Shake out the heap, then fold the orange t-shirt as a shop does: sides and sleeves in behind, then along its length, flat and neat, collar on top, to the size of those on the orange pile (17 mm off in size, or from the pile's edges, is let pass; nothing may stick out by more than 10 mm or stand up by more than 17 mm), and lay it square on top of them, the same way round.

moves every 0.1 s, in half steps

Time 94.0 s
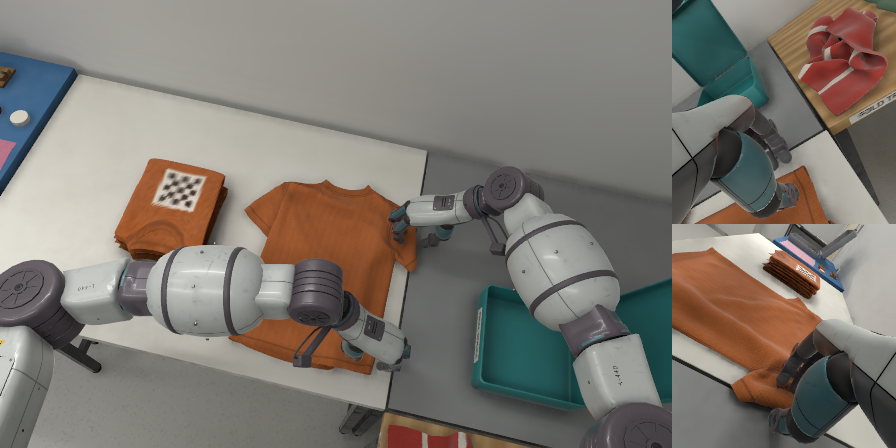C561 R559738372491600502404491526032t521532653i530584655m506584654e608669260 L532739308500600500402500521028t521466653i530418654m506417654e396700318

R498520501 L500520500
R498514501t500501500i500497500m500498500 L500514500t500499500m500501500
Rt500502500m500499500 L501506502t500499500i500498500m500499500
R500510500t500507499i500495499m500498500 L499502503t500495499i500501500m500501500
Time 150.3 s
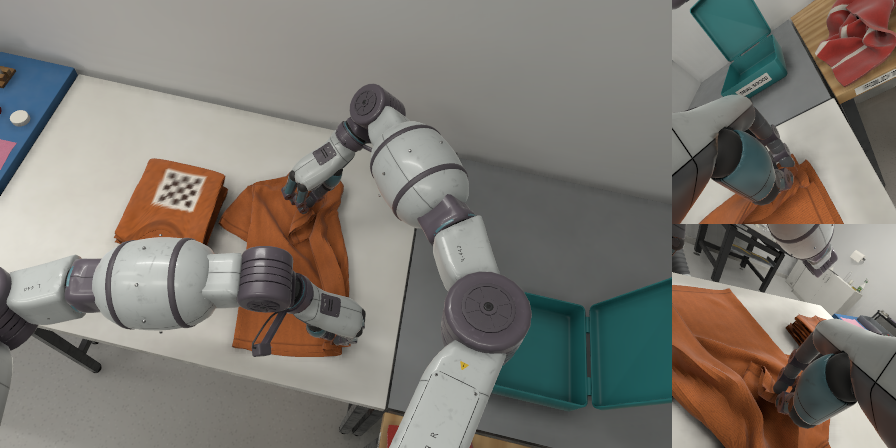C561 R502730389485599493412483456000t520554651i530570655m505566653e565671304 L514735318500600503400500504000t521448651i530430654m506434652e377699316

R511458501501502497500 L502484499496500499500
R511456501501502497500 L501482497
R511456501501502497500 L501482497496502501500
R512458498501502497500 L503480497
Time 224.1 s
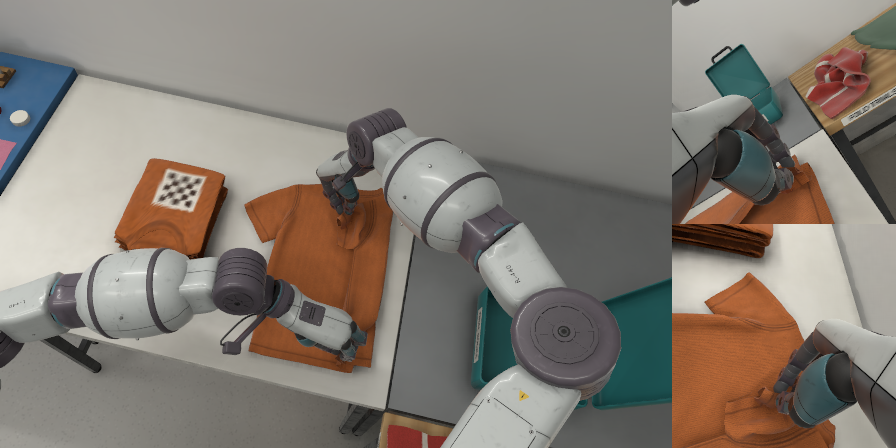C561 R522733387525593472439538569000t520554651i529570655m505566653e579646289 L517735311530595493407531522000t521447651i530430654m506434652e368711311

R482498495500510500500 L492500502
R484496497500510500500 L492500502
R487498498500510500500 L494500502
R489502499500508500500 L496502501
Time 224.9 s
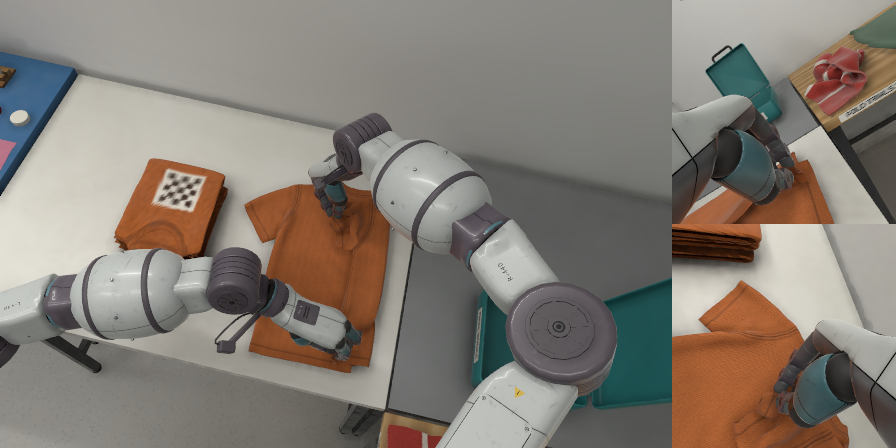C561 R517734385521593469448538576000t520554651i529570655m505566653e577644290 L515736311530595493407531522000t521447651i530430654m506434652e366712310

R498510501500504500500 L498506501
R498506501
L500502500
hold
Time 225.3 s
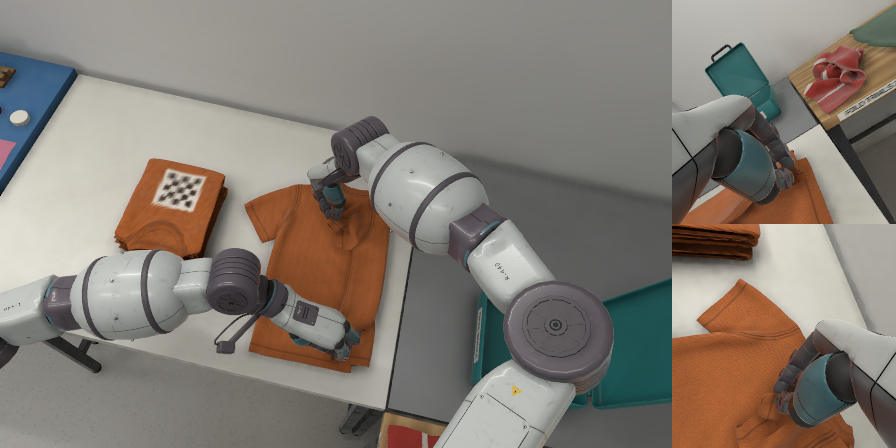C561 R516736385521593468449538578000t520554651i529570655m505566653e577644291 L515737311530595493407531522000t521447651i530430654m506434652e365713310

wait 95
Rt504518493 Lm500504499
Rt503510496i500488495m501499499 Lt502490496i500510496m500501500
R500498500t502498501i500497499m501503501 Lt501501500i500503499m500497501
Rt501491502i500501499m500505501 Lt500508502i500498501m500494502
Rt501490502m500505501 Lt500508502m500494502
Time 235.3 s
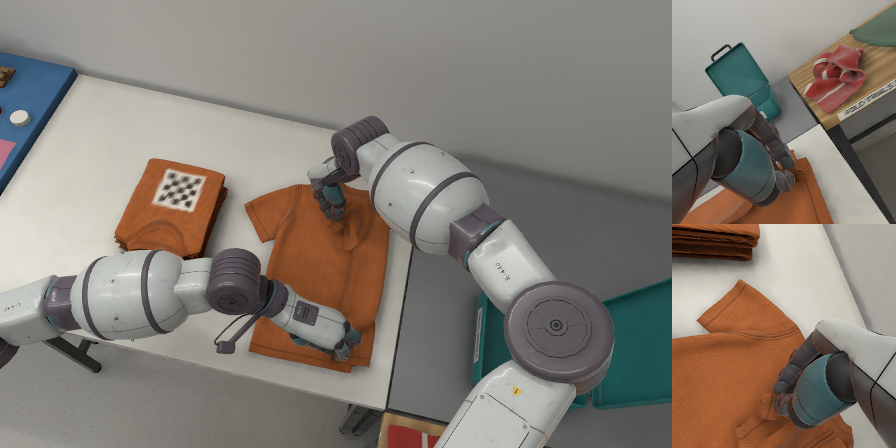C561 R516735385521593468449538578000t521549652i530570654m506570654e577644291 L515737311530595493407531522002t521452652i530430654m506430654e365713310

Rt500491502i500502500 Lt500508502
Rt500495501i500503501m500503501 Li500497500m500497500
Rt500495500i500506500m500505500 L500498500t500505500i500494500m500495500
Ri500505500 Lt500504500
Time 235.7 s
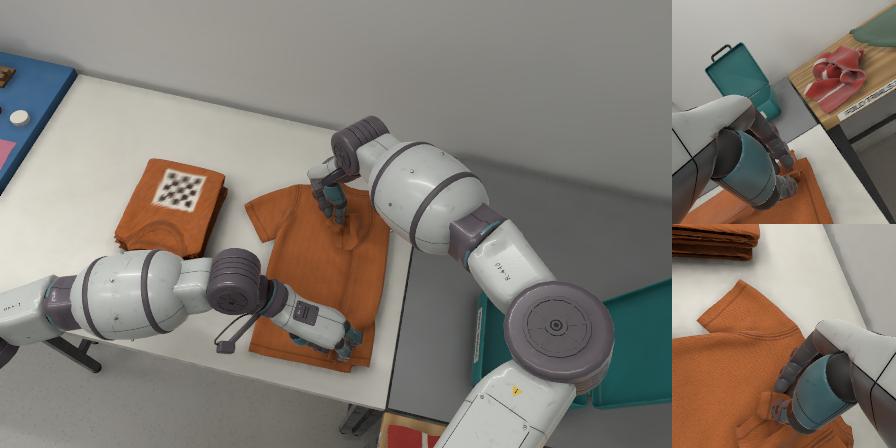C561 R516735385521593468449538578011t521542653i530573655m506574655e577644291 L515737311530595493407531521012t521458653i530426655m506426654e365713310

Li500497500
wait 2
Rt500497500i500502500m500503500 Lt500502500i500498500m500498500
Rt500496500i500504500m500504500 Lt500504500i500496500m500497500
Lm500497500
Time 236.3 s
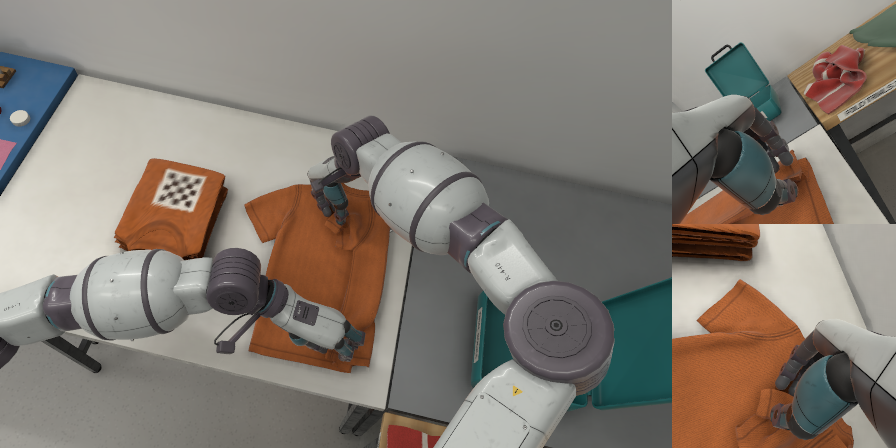C561 R516735385521593468449538578022t521537653i530579654m506579654e577644291 L515736311530595493407531522022t521463653i530421655m506421655e365713310

hold
R500496500t500498500i500501500m500501500 L500498500m500499500
R500488500503500501500t500499500i500501500m500501500 L498490501t500501500i500499500m500499500e499486504
R500480500t500499500i500501500m500502500 L498482501501500502500m500498500
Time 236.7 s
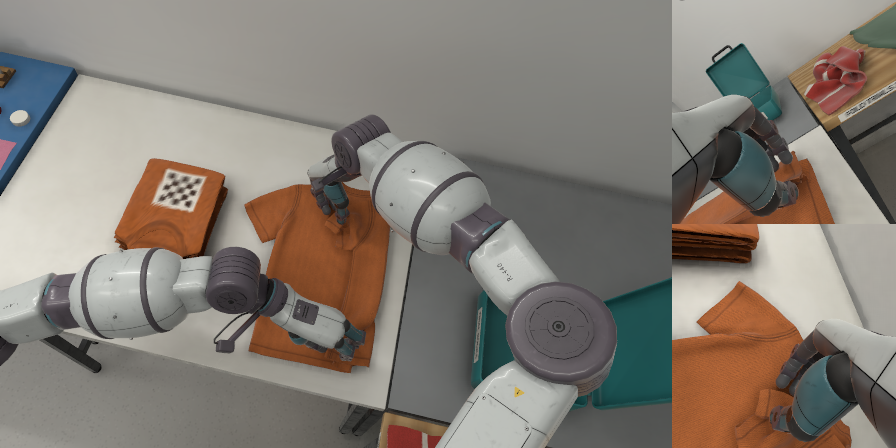C561 R516734386520593469449537578026t521535653i530581654m506581654e577643290 L514735312530595493407531522025t521465653i530419655m506419655e365711310

R500468500503500503500i500501500m500501500 L496472501i500499500
R498460501503500503500t500498500i500501500m500501500 L496464499501500504500t500502500i500499500
R496458501505500503500i500501500 L494462500501500504500i500499500m500499500
R496460501508500504500i500502500m500501500 L494464502501500504500i500498500m500499500
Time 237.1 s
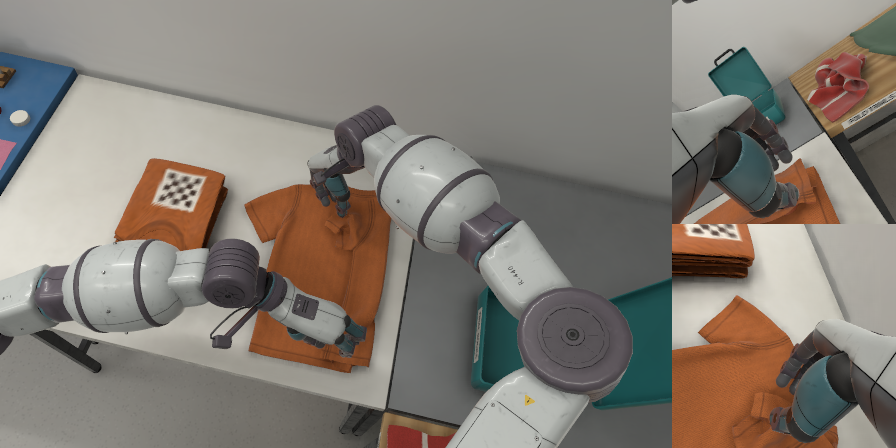C561 R515725386518594473448533579029t521533653i530582654m506582654e578641288 L513728312528596494407528522028t521467653i530418655m506418655e365706312

R498470501506500505500i500501500m500501500 L492472502501500504500m500499500
R499480503506500505500 L494482502501500504500
L496494501
R498498501
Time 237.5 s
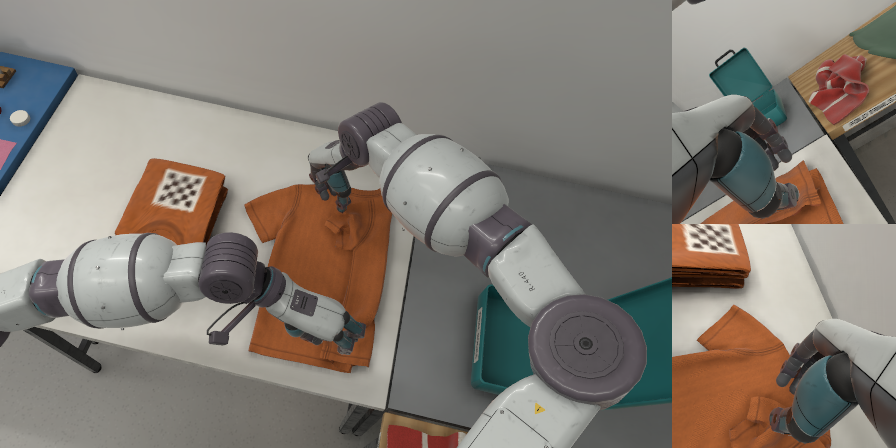C561 R515722386516596476448529580030t521533653i530583654m506583654e580639285 L512724312526596494406526522030t521467653i530417655m506417655e365703313

hold
hold
R485500500503502503500t500498500i500501500m500502500 L488502502501500504500t501502500i500499500m500499500
R470500503508502506500i500502500 L476504505500500506500e483484499
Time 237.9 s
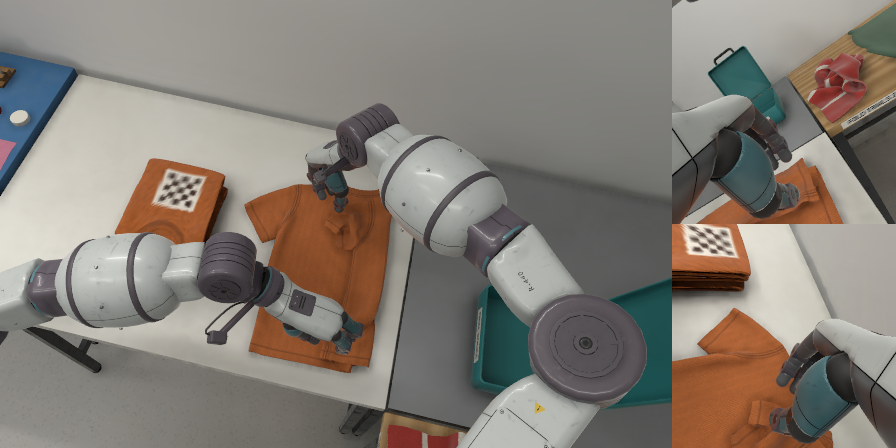C561 R513722386514596477448527581031t521532653i530583654m506584654e580639285 L510725312524597495406524522031t521468653i530416655m506416655e365702312

R458500507513500507500t501497500i500503500m500503500 L466506506500500508500t500503500i500498500m500497500
R452500507513500507500i500502500 L462506506502500508500t500501500i500499500m500499500
R449502505513502508500t500497500i500503500m500503500 L460506506503500510500t500503500i500497500m500497500
R450502507514502510500t500498500i500502500m500502500 L457508509501500510500t500501500i500499500m500499500
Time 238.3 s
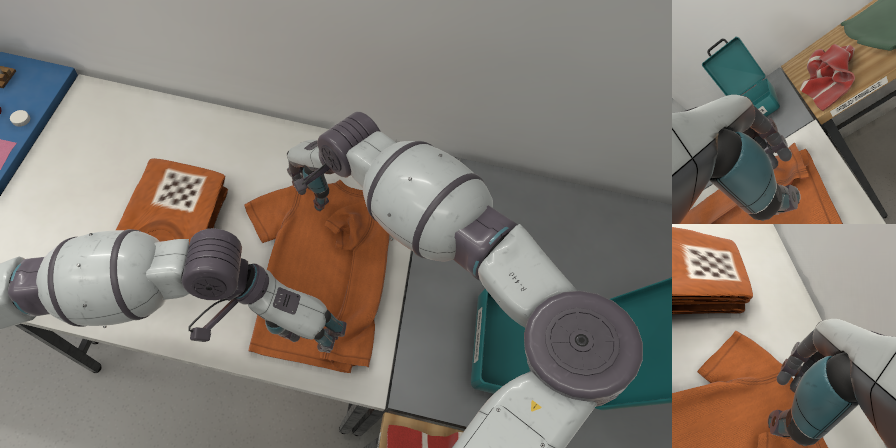C561 R503722388510598485447518583036t521530653i530586654m506587654e579639286 L503726314519598496404519522035t521469653i530415655m506415655e359699311

R450502507514500510500t500497500i500503500m500503500e497504505 L457508509501500510500t500504500i500496500m500496500
R450502507515500508500m500501500e497506505 L454508508502500512500t500501500i500499500m500499500
R452506507515502508500t500496500i500503500m500503500e492498507 L454508508504500511500t500504500i500496500m500496500
R452510507513502508500t500498500m500502500e492500507 L454510508504500511500t500501500i500499500m500499500
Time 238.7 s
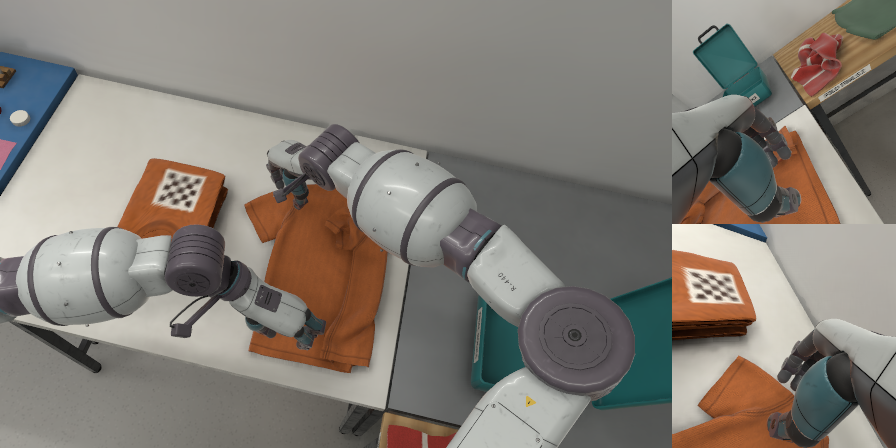C561 R492723390503600496447506585042t521527653i530589655m506589654e578639287 L493728315511599498403511522040t521472653i530412655m506412655e353697310

R450512507513502508500t500496500i500503500m500504500e487498510 L457508509501500510500t500504500i500496500m500496500
R450518507513502508500t500498500i500501500m500502500 L459508509501500510500t500501500i499500500m500499500
R452520509513500508500t500496500i500503500m500503500 L463506507503500510500t500504500i500496500m500496500
R458522507511500507500t500498500i500502500m500501500e490518516 L466506504502500508500t500501500i500499500m500499500
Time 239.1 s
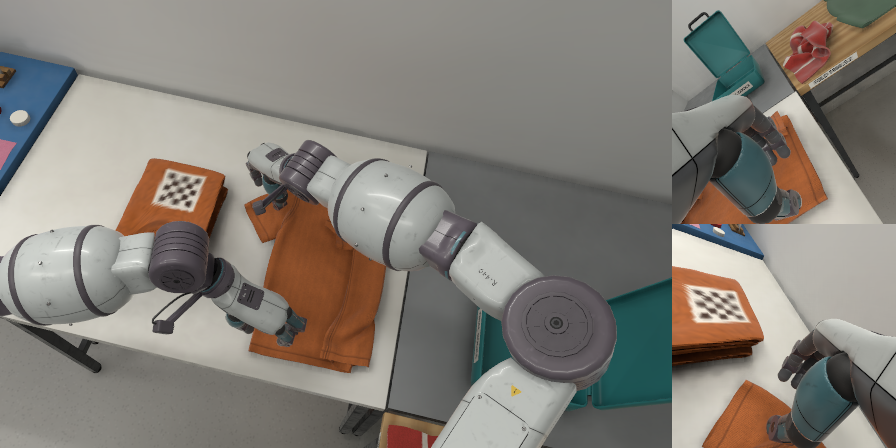C561 R481726392497600505448494585049t521524653i530592655m506593654e574639290 L483730317504600500403504522046t521475653i530409655m506408655e347694308

R464518505510502505500t500497500i500503500m500503500e495520512 L472506504500500506500t500504500i500496500m500496500
R471514503508502506500m500502500e493512511 L478504505500500506500
R482506502e495504506 L488502502
hold
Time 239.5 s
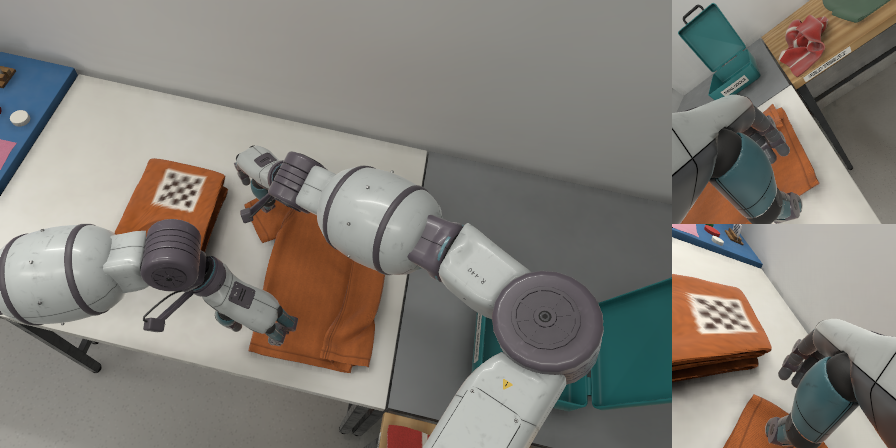C561 R474729393494599510449488585054t521521653i530595655m506595655e573641293 L478730318500600500403500522053t521478653i530405655m506405655e345693306

hold
hold
hold
hold
R499508504499500498500t500501500i500499500m500499500e497508505 L498508501t501500500i500501500m500501500
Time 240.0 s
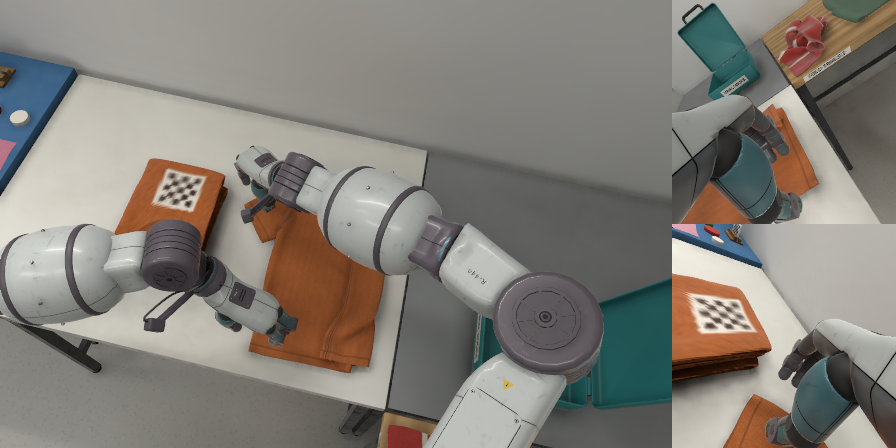C561 R475729393494599510449488585054t521521653i530595655m506595655e573641293 L478730318500600500403500522054t521479653i530405655m506404655e345693306

R498518507497500497500t500502500i500498500m500498500e493520513 L496516501t501498500i500503500m500502500
R497526509495500497500i500499500m500499500e492520513 L494522502499500498500t501496500
R497528511492500496500t501507500i500496500m500498500e484518517 L494524502499500496500t500493499i500504499m500502499
R495530512492500496500t500502500i500497500m500497500e485526519 L494526500499500496500t500498500i500502500m500503500
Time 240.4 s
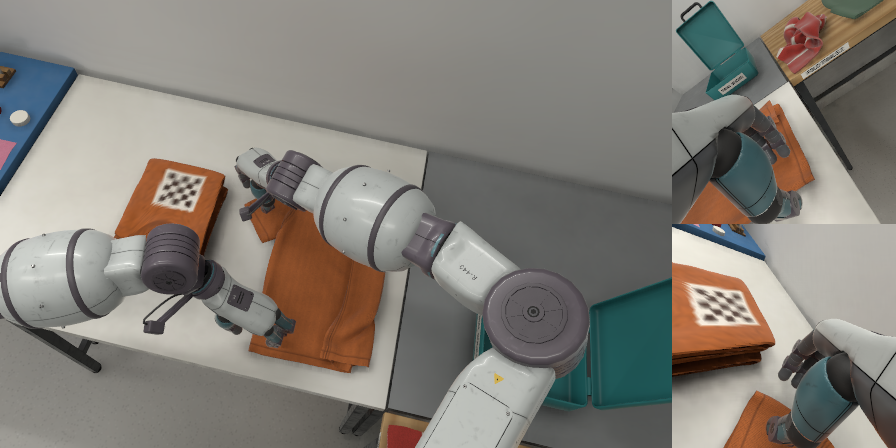C561 R474734395496600506449493586050t521524653i530593655m506594654e571646296 L477735318502600499403502522047t522475653i530408655m506406655e343696305

R493526513494498495500t500502500m500498500e493538517 L494524500501500496500t500498500i500503500m500502500
R497528511494500495500t500509499i500493499m500496499 L494524500t500493499i500506499m500503499
R497526511495500497500t500501500i500497500m500498500 L494522502499500498500t500499500i500502500m500502500
R497520509495500497500t500500501i500499500m500499500 L496520499499500496500t500499500i500501500
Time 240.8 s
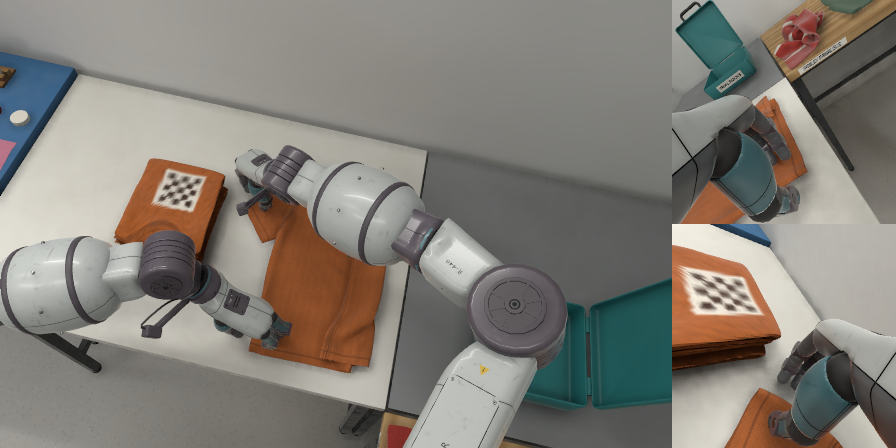C561 R473739397499600502449497586039t522530653i530587654m506590654e568651299 L476739318504600500403504523039t522470653i530413654m506409654e341700303

R497516505t500504500i500497500m500497500 L498514501t500497500i500503500m500502500
R500514500499500498500t500501500i500498500m500498500 L500508500t500499500i500502500m500502500
R503512497t500504500i500496500m500496500 L504504501t500497500i500503500m500505500
R505512496t500504500i500497500m500496500 L506502500t500498500i500503500e506494505
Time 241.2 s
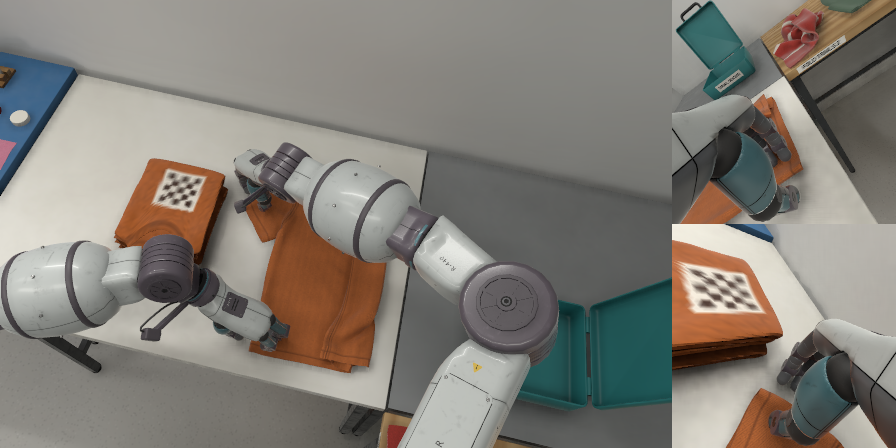C561 R473740398500600500449500586036t521530653i530586654m506587654e566651300 L476742318505600499403505522035t522469653i530415654m506412654e341702302

R506512494i500496500m500496500 L506502500i500504500m500505500e506492505
R506512494t500504500i500496500m500496500 L506502500t500497500i500504500m500505500
R505512496i500496500m500496500 L506502500i500504500m500505500
R505512494t500502500i500496500m500496500 L506502500i500504500m500505500
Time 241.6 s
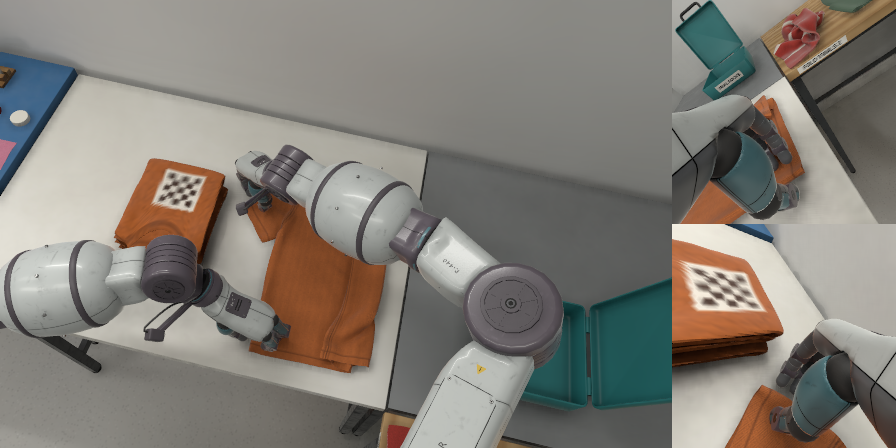C561 R474740397500600500449500586027t521535653i530582655m506582654e567651300 L477742317505600499403505522027t522467653i530420654m506419654e341701303

R505512494t500503500i500495500m500496500 L508502500t500496500i500504500m500505500
R506512494i500495500m500496500 L508502500t500493500i500504500m500505500
R506512494t500503501i500495500m500496500 L506502500t500491500i500504500m500505500
R506512494t500506501i500494500m500496500 L506502500t499492500i500504500m500505500
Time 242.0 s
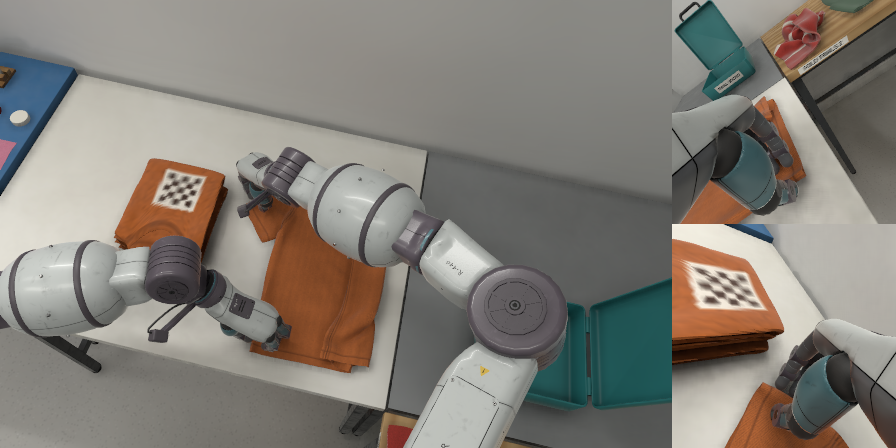C561 R474740396500600501449499586019t521538653i530578655m506578654e569651299 L479742317505600499403505522018t522462653i530424654m506424654e343701304

R506512492t500502501i500494500m500496501 L506500500t499497500i500504500m500505500
R506514494t500504500i500494500m500495500 L506500500t500497500i500504500m500505500
R505514496t500504500i500494500m500495500 L504502501t500497500i500504500m500505500
R505514496i500493499m500494499 L503502501i500505500m500505500
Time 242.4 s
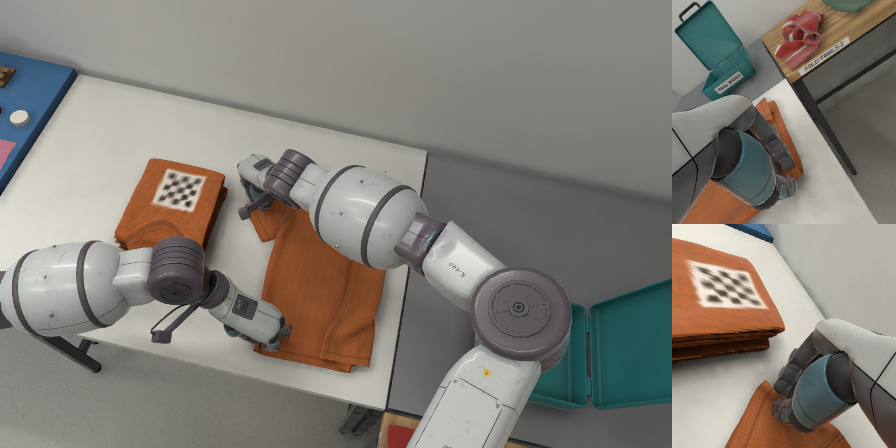C561 R475740395500600501449499586007t522545653i530571655m506571655e569651298 L480742317505600499403505522005t521456653i530430655m506431655e344701304

Rt500504500i500492499m500495500 Lt500496500i500505500m500505500
Rt500504500i500493499m500495500 Lt500496500i500505500m500505500
Rt500504500i500495500m500495500 Lt500496500i500505500m500506500
Rt499500500m500495500 Lt500495500i500506499
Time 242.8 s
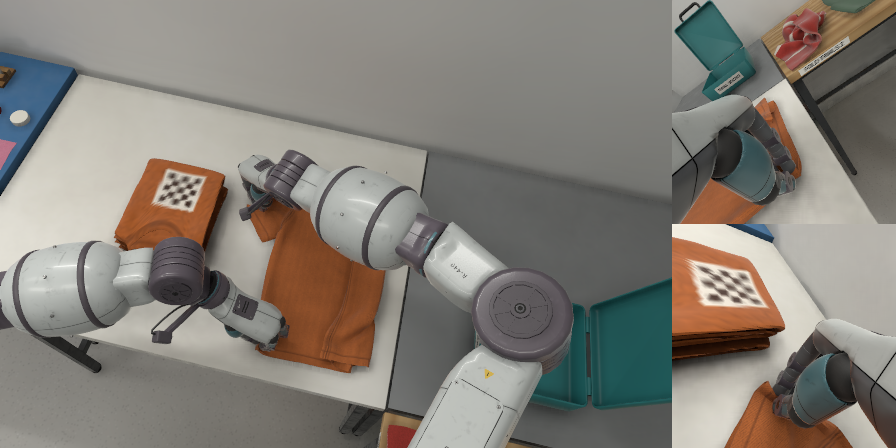C561 R475740394500600500449500586000t522548654i530566656m506565655e570651298 L480742317505600499403505522000t521453653i530434655m506437655e344701304

R502514499t500502500m500499500 Lt500495500
Rt501513496i499489496m500496498 Lt500497499i500503499m500502499
Rt502523492i499483493m501494496 Lt501486495i500510496m501505497
Rt503528489i499479491m501491495 Lt503477491i499517493m501508495
Rm501492496 Lt503471489i499520492m501510495
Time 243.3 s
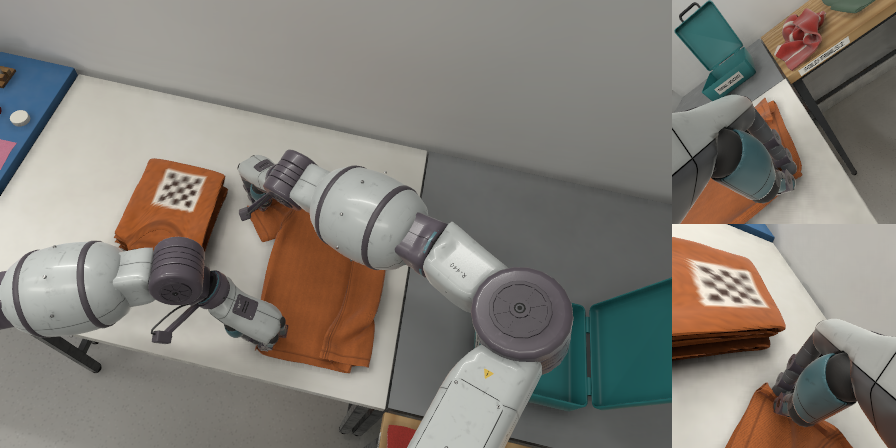C561 R475740394500600500449500586000t520549653i529565655m506563654e570651298 L480742317505600499403505522000t521452654i530437655m506438655e344701304

Li498519492
Lt504472489m501510495
L501502504
L501504504
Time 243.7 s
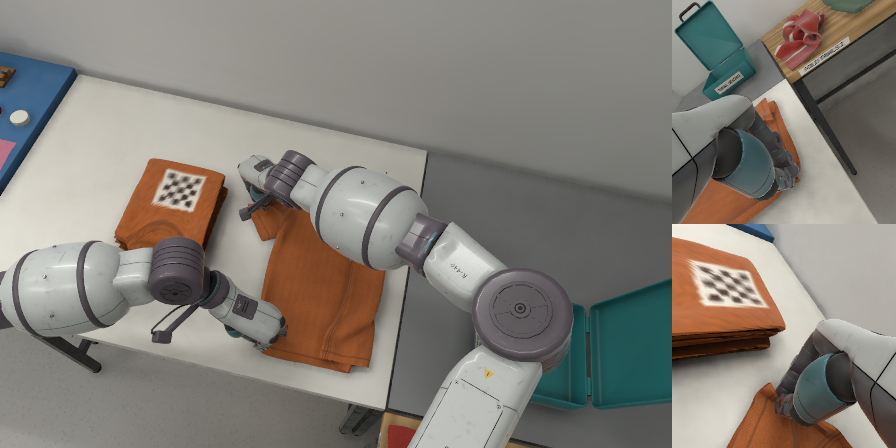C561 R475740394500600501449499586000t519549653i525565655m506563654e570651298 L480742317505600499403505522000t520449653i533442653m506438655e344701304

hold
hold
R506502500498496501500 L503496501
R510490499498492501500 L503490501499500503500
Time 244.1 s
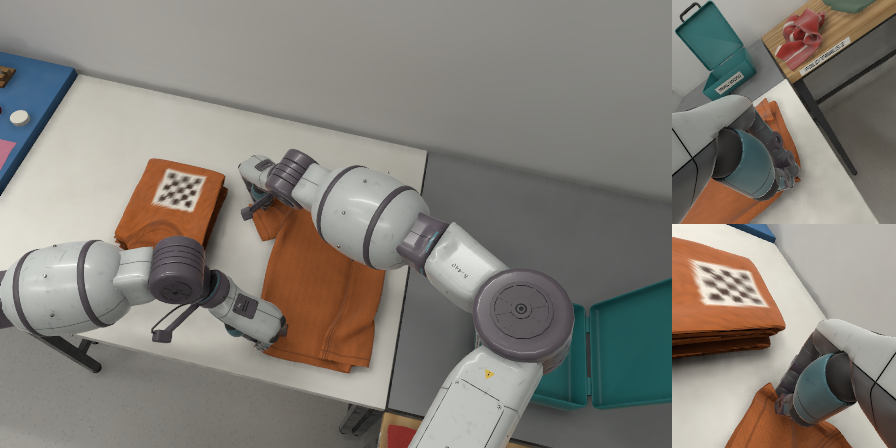C561 R476740394500600500448500585000t519549653i525565655m506563654e570651298 L480741317505600499403505522000t520449653i533442654m506438655e344701305

R513474500500490500500 L504486501
R513460500502490499500 L506480498501500504500
R515456500500488500500 L505478496501500504500
R516456499500488500500 L506478498501500504500
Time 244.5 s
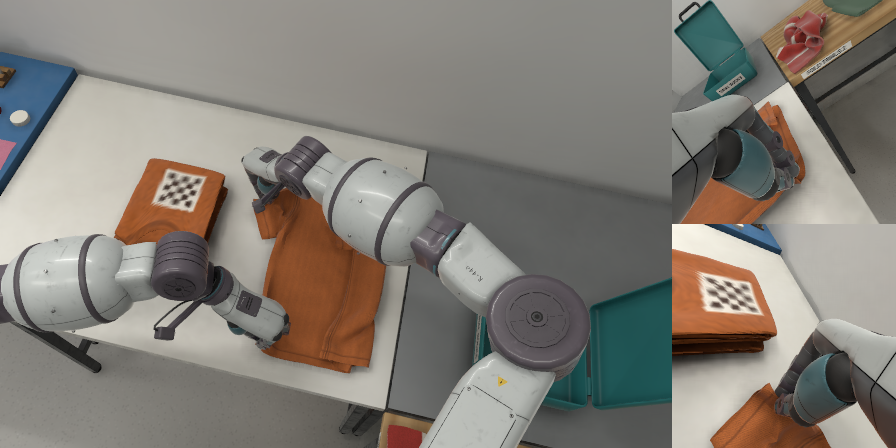C561 R479733394500600500441500581000t519549653i525565655m506563654e573650295 L481737317503600500403503522000t520449653i533442654m506438655e346698306

R516458499500486500500 L506480500501500504500
R518458498498484501500 L506478500501500504500
R522462497498484501500 L508480498499500504500e514476510
R520468498500486500500 L508484498499500504500
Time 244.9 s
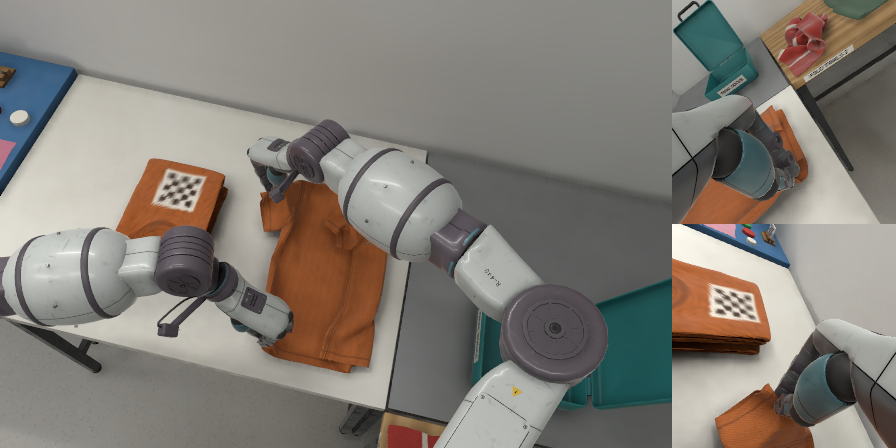C561 R483723394500600500431500573000t519549653i525565655m506563654e577650292 L483732317499600500403499522000t520449653i533442654m506438655e349694308

R513482500500492500500 L504490499501500504500
R504494501
L500500500
hold
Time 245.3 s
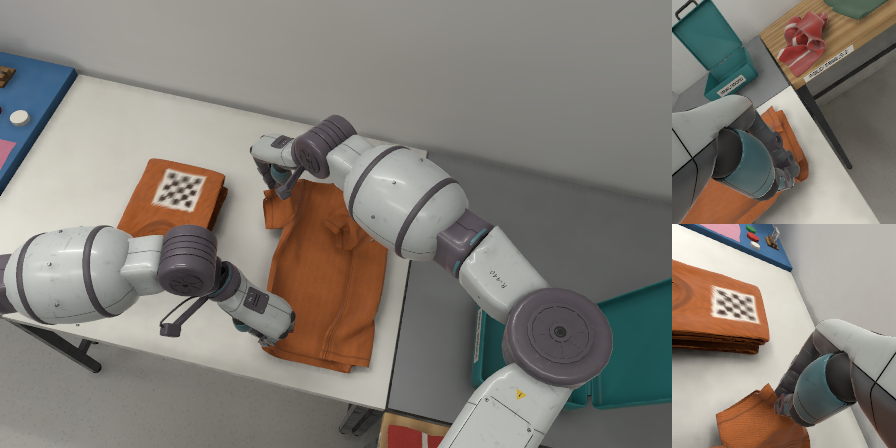C561 R484722394500600500430500571000t519549653i525565655m506563654e578650291 L483732317498600501403498522000t520449653i533442654m506438655e350692309

hold
L500500500
hold
L499498498
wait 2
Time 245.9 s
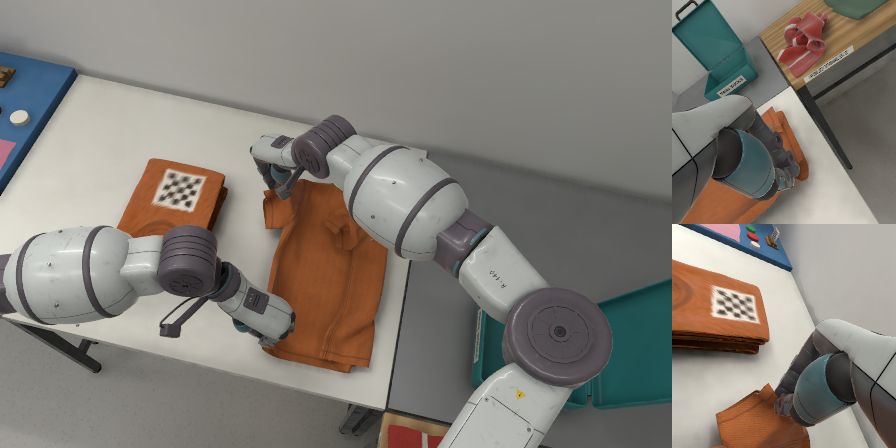C561 R484722394500600500430500571000t519549653i525565655m506563654e578650292 L483731316498600501403498522000t520449653i533442654m506438655e350692309

hold
hold
hold
hold
R500500500500498500500
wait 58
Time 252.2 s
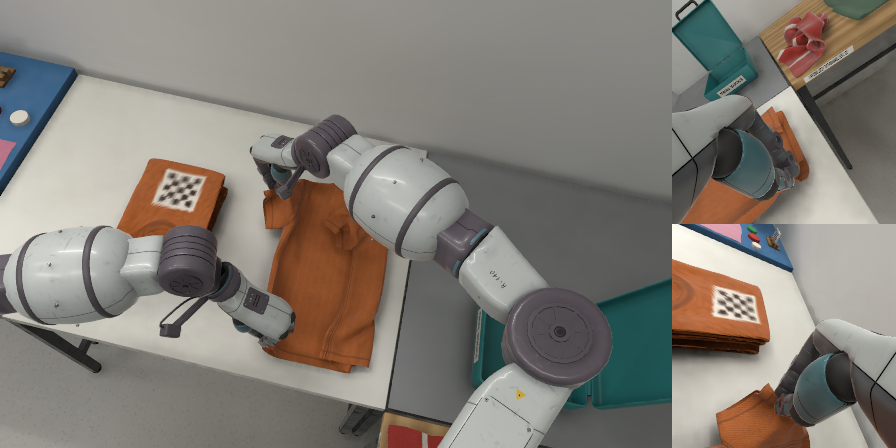C561 R484722394500600500429500571000t519549653i525565655m506563654e578650292 L483731316498600501403498522000t520449653i533442654m506438655e350692309

R514486498500492500500 L506494498501500502500
R530474495501484502500 L511488496501500504500
R544468493501480504500 L516486497502500506500
R551470490504478505500 L520488496502500508500
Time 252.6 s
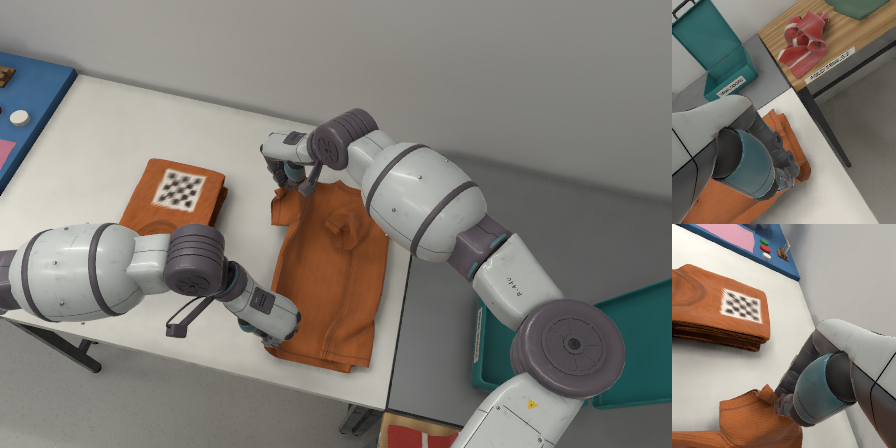C561 R490717393499600501423498563000t519549653i525565655m506563654e582653289 L485729316496600501403495522000t520449653i533442654m506438655e353689310

R554474492504476505500 L522490495500500508500
R554478492502474506500e529536480 L522490495500500508500
R553484490502474508500 L519492494502500508500
R553492490502476508500 L520496496502500508500
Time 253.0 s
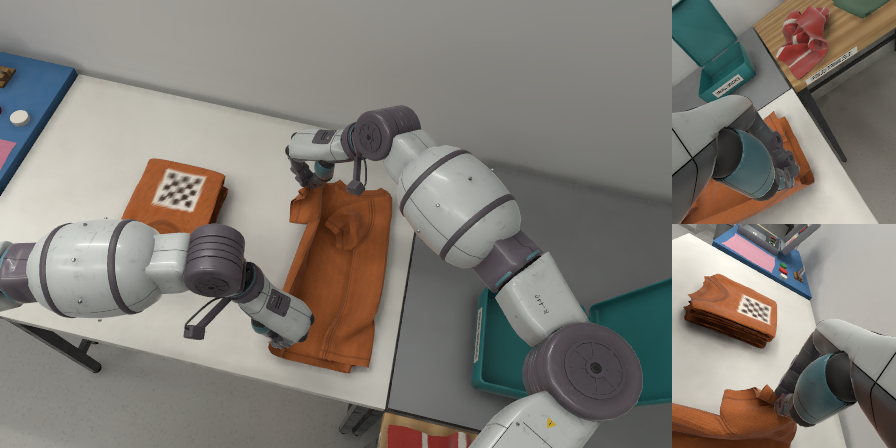C561 R503712390493600504411492546000t519549653i526565655m506563654e589659284 L489727315489599503403489522000t520449653i533442654m506438655e360685313

R553498488502476506500 L520498496502500506500
R551504488502474506500 L520500496502500506500
R551512490500474508500 L517502495502500508500
R553516490500474508500 L519504494502500508500
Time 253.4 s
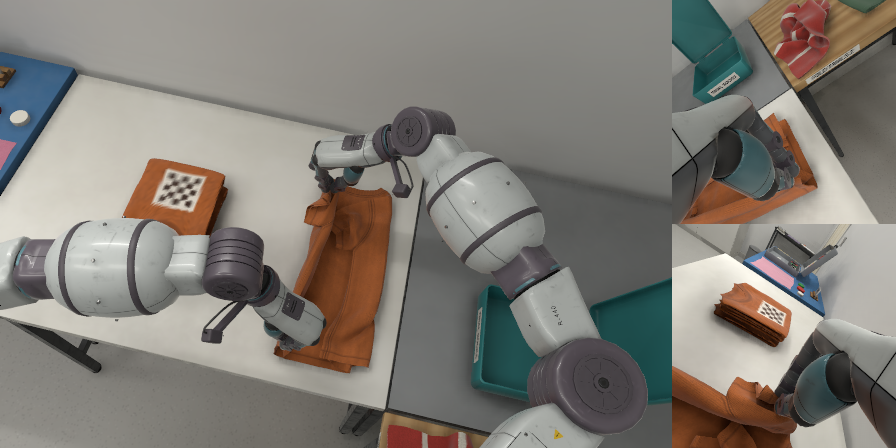C561 R512713388488599504406487530000t519549653i526564655m506563654e593665280 L493727314484599504404484522000t520449653i533442654m506438655e366683315

R553520490500474506500 L520504496502500508500e528482508
R547518490500476506500 L518504497502500508500e530480508
R539516492500480506500 L515502495502500506500
R532514494499484504500 L511504496501500504500
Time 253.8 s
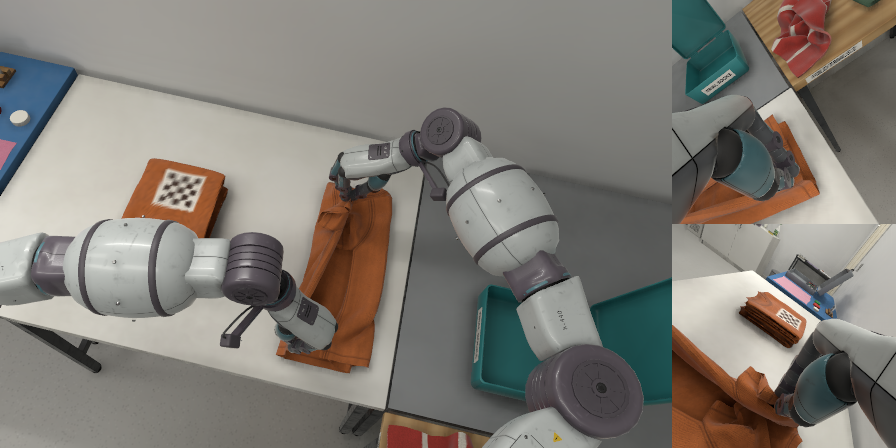C561 R524717385481598503402481512000t518549653i526564655m506563654e594670279 L497728313479598505405478522000t520449653i533442654m506438655e372679317

R516508497499490503500
L502500499
hold
R500500500499500498500
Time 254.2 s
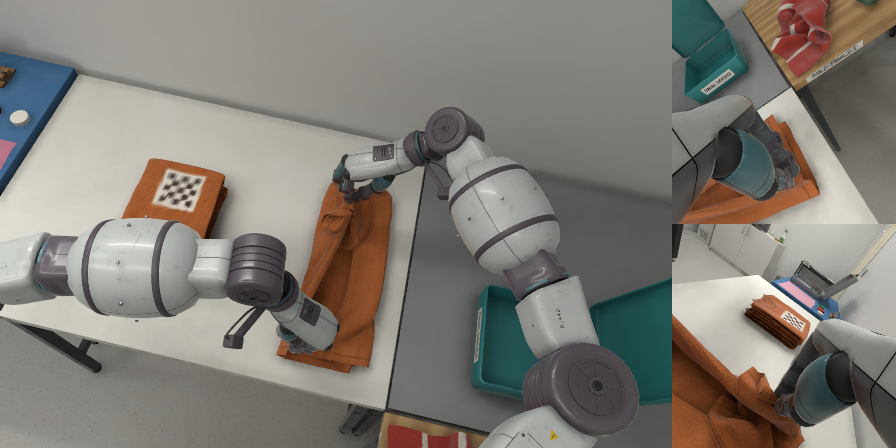C561 R524717385481598502402481509000t518549653i526564655m506563654e594671280 L497728313478597505405478522000t520449653i533442654m506438655e374679317

hold
hold
hold
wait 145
R504504499503496503500 L502502499499500503500
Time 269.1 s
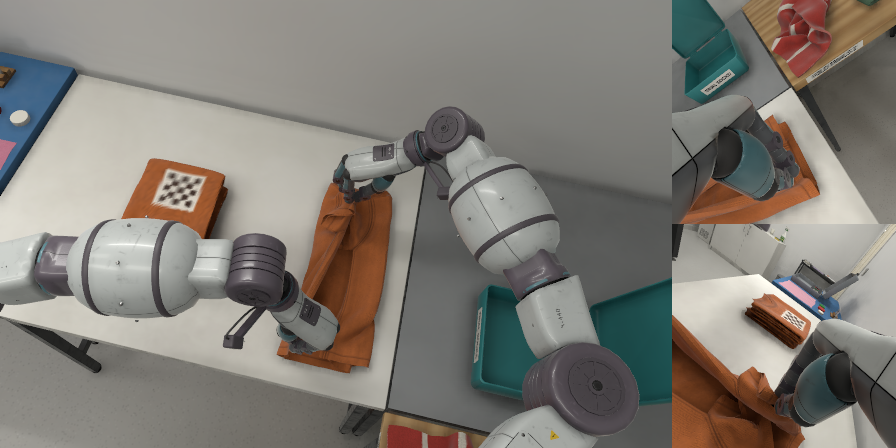C561 R525717385481598502402481509000t518549653i526564655m506563654e594671280 L497728313478597505405478522000t520449653i533442654m506438655e374679317

R507510496507492508500 L504506501
R511516495508490512500 L506508500501500504500
R511518495510488513500 L506510500501500504500
R513520494511486515500 L506510500501500504500
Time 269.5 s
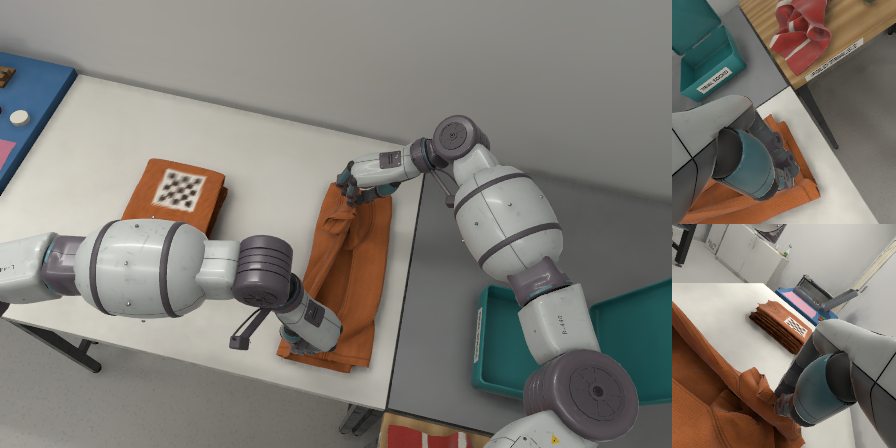C561 R526720384473596506404473500000t518549653i526564655m506563654e595675278 L499730313476597506406475522000t520449653i533442654m506438655e376679318

R515522493511484515500 L507512502502500506500
R513522494511484515500 L509512501
R513522496511486515500 L508510500501500504500
R513520496510486513500 L506510498501500504500
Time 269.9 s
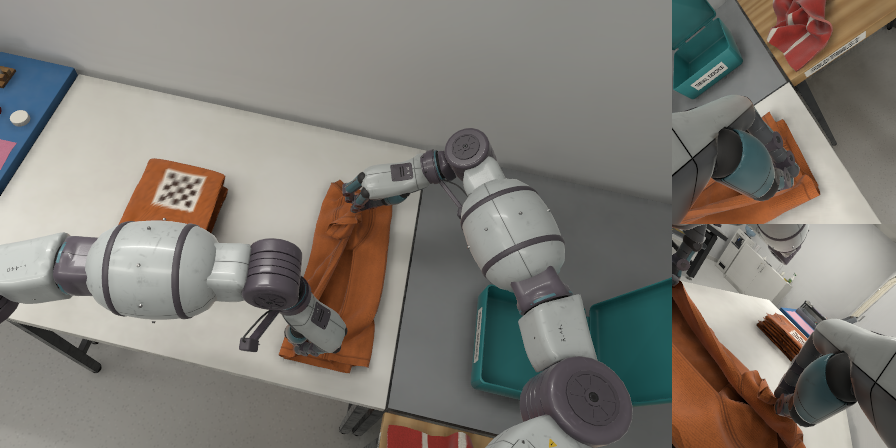C561 R529725383461592511408463487000t518549653i526564655m506563654e596681277 L500732313473596506406472521000t520449653i533442654m506438655e379679318

R511520495509486514500 L506508500501500504500
R507516496508490512500 L506508500501500504500
R506512498507492508500 L504506501
R506508498
